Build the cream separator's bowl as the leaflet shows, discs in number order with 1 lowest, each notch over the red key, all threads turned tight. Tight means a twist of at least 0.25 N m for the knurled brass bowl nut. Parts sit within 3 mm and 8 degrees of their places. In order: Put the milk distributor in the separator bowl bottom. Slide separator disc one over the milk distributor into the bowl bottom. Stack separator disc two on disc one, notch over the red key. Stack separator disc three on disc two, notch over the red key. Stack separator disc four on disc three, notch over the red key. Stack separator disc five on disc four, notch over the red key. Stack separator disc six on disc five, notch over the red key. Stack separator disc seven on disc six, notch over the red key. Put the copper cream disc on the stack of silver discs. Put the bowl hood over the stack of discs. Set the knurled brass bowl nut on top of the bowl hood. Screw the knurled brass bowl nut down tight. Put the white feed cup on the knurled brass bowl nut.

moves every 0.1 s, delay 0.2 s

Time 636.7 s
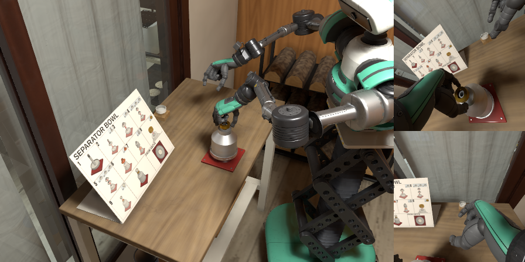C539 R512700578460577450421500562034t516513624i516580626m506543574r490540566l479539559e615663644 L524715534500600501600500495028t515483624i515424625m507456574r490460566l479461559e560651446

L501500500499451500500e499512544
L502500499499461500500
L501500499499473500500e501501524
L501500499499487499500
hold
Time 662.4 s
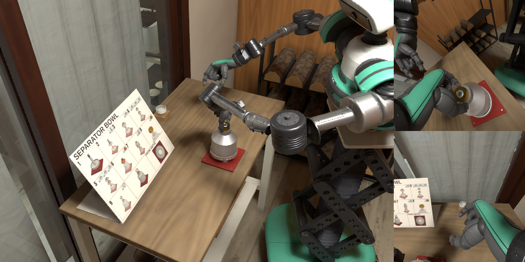C539 R512700578460577450421500562034t516513624i516580626m506543574r490540566l479539559e615663644 L525717534501600499465499406028t515483625i515423626m507456568r490459560l478460554e561657446

L501499501501461500500
L501499501501463500500i500501500m500500501r500500502
L500500501500464500500r500500502l500500502e501495497
L500499501500462500500r500500502
L499499501500457501500
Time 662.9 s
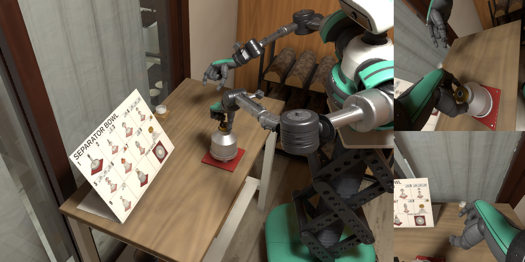C539 R512700578460577450421500562034t516513624i516580626m506543574r490540566l479539559e615663644 L525717534501600500541499409028t515483625i515423626m506457574r490459564l478460558e564646436

L499499501500453501500l501501501e493506518
L499499501500451501500
L498499501500450501500e490508535
L498499500499449500500
L499500500499448500500e493511544
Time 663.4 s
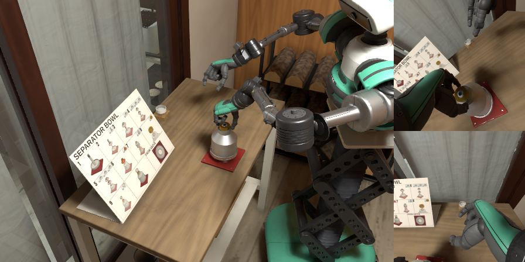C539 R512700578460577450421500562034t516513624i516580626m506543574r490540566l479539559e615663644 L525717534501600501594500465028t515483625i515424626m506457574r490460566l479461560e561650442

L500500500499448500500
L501499500499453500500e498511542
L501500499499463500500
L501500499499475500500
L501500500499488500500
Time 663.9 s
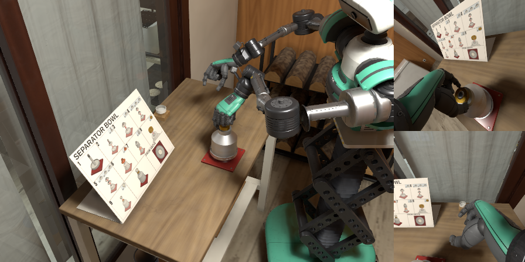C539 R512700578460577450421500562034t516513624i516580626m506543574r490540566l479539559e615663644 L524716535500600501585499553028t515483625i515424626m506457574r490460566l479461560e558655464

L501500500
hold
hold
Lt500495500i500506500
hold
L500500500500501499500t500495500i500506500
